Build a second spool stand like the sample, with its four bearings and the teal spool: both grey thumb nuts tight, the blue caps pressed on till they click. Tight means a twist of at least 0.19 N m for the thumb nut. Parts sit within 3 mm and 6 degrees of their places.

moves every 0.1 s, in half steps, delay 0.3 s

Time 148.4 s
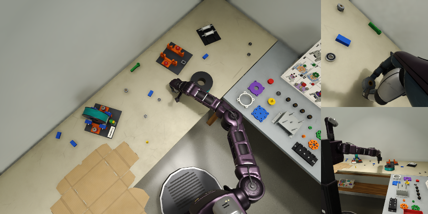C573 R517811374500600501435500576011t514521604i514553605m505538553r492535547l482535543e581753313

B526492499
B539489498
B549486498
B554484498
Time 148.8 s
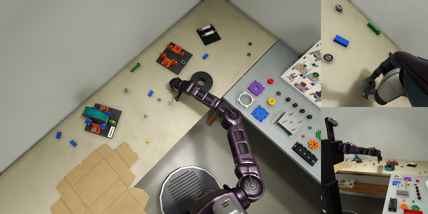C573 R517810377500600501435499576011t514521604i514553605m505538553r492535547l482535543e581753315

B557482498
B556483498
B552484499
B544487499
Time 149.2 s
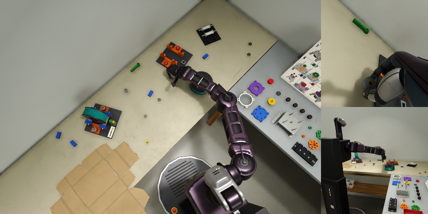C573 R513811397500600501436500577011t514521604i514553605m505538553r492535547l482535543e576753334

B533490499
B520494499
hold
hold
